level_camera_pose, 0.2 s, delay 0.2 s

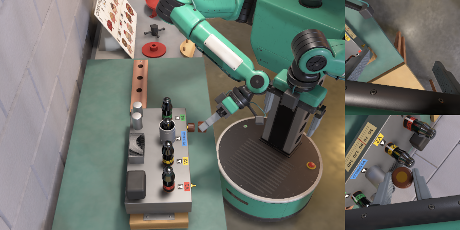R 93 847 741, -75 59 -30, -23 -65 -72, 33. L 285 672 611, 0 100 0, 75 0 -67, 110. Base. Camera 1094, 0 73 68, 100 1 0
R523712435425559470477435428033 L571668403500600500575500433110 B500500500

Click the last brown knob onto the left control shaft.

R531726418424556467496446416001
